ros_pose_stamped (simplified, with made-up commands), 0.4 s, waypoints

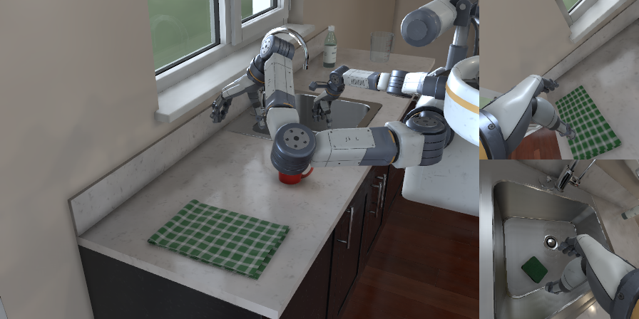R 514 -537 954, -11 8 -99, 76 -64 -14, 78, tips 15 0 124, 21 93 125, 4 94 126, -12 94 122, -28 95 107. L 503 142 1236, 0 0 -100, -100 0 0, 96, tips 15 12 123, 21 -106 124, 4 -106 125, -13 -107 122, -28 -104 102. Camera -48 1151 1749, 43 -77 -48, -88 -47 -2
right_pose: {position: {x: 0.5143, y: -0.5374, z: 0.9542}, orientation: {x: -0.905, y: -0.419, z: 0.031, w: 0.061}}
right_gripper: {position: 0.0783}
right_thumb: {thumb_x: 0.0148, thumb_y: 0.0001, thumb_z: 0.1242}
right_index: {index_x: 0.0212, index_y: 0.0933, index_z: 0.1252}
right_middle: {middle_x: 0.0040, middle_y: 0.0936, middle_z: 0.1256}
right_ring: {ring_x: -0.0123, ring_y: 0.0937, ring_z: 0.1215}
right_little: {little_x: -0.0275, little_y: 0.0950, little_z: 0.1070}
left_pose: {position: {x: 0.5033, y: 0.1421, z: 1.2360}, orientation: {x: 0.707, y: -0.707, z: 0.000, w: 0.000}}
left_gripper: {position: 0.0960}
left_thumb: {thumb_x: 0.0151, thumb_y: 0.0120, thumb_z: 0.1231}
left_index: {index_x: 0.0211, index_y: -0.1057, index_z: 0.1242}
left_middle: {middle_x: 0.0040, middle_y: -0.1062, middle_z: 0.1253}
left_ring: {ring_x: -0.0125, ring_y: -0.1069, ring_z: 0.1215}
left_little: {little_x: -0.0281, little_y: -0.1044, little_z: 0.1022}

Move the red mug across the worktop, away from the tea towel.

right_pose: {position: {x: 0.5140, y: -0.5377, z: 1.0006}, orientation: {x: -0.905, y: -0.420, z: 0.031, w: 0.061}}
right_gripper: {position: 0.0791}
right_thumb: {thumb_x: 0.0147, thumb_y: -0.0003, thumb_z: 0.1248}
right_index: {index_x: 0.0213, index_y: 0.0932, index_z: 0.1260}
right_middle: {middle_x: 0.0039, middle_y: 0.0934, middle_z: 0.1256}
right_ring: {ring_x: -0.0124, ring_y: 0.0936, ring_z: 0.1216}
right_little: {little_x: -0.0280, little_y: 0.0945, little_z: 0.1072}
left_pose: {position: {x: 0.5033, y: 0.1419, z: 1.2824}, orientation: {x: 0.707, y: -0.707, z: 0.000, w: 0.000}}
